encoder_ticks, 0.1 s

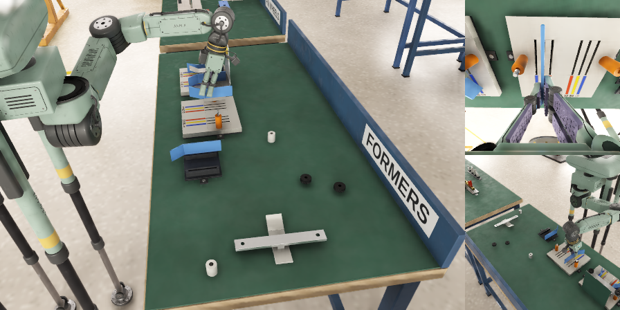R joints -80 106 84 96 -111 -110 166, 603 265 87, -29 2 -96, -7 -100 0, 3. Torso joints 617. Base. Camera 478 -838 687, 14 77 -63, 98 -21 -4
1141,3255,3008,3135,789,791,3937,3,617,0,0,2048

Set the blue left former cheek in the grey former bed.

1138,3244,3017,3146,800,803,3933,0,616,0,0,2048
